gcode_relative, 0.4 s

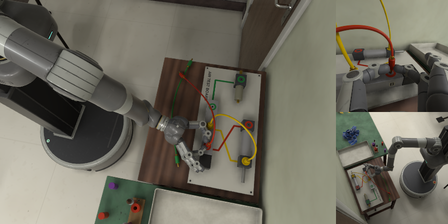R 783 -115 77, 96 -21 -18, -21 -98 1, 8, tips 0 -18 158, 30 94 176, 0 14 161, -30 95 175. Camera 714 -340 1008, -11 33 -94, 97 23 -3

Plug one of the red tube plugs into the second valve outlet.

G91 G1 X-0.5 Y0.4 Z-0.1 A-0.3 B-3.1 C-3.4 S0.0
M100 (middle) 0.0 0.8 1.1
